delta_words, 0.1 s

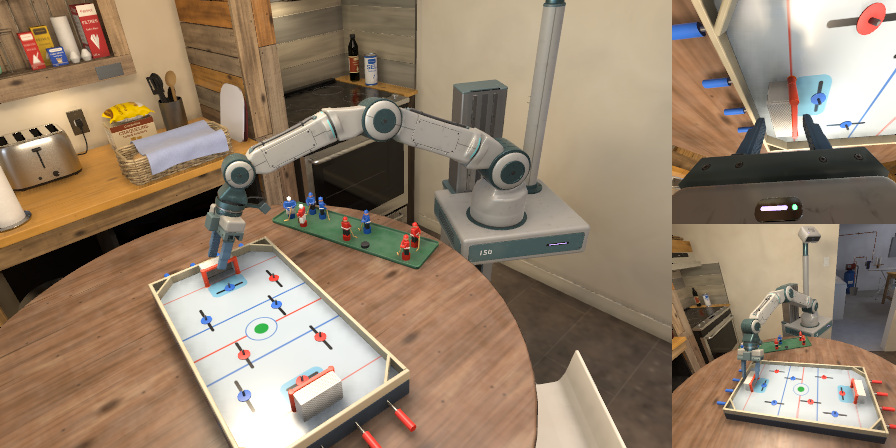R -340 624 894, -36 90 -23, 55 1 -83, 53. Base. Camera 1677, -4 52 85, 100 8 0

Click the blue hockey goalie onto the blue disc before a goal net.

R right 14 up 26 away 33 cw 3 B500500500
